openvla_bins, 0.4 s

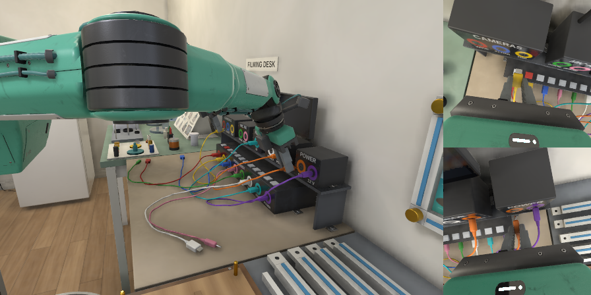R 170 48 680, 39 82 41, 35 28 -90, 12. L -15 -82 1104, 38 82 43, 40 27 -88, 20. Camera 400, 1 -96 -29

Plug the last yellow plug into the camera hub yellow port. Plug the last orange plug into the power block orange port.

130 128 129 128 127 128 0 143 126 132 129 134 129 0
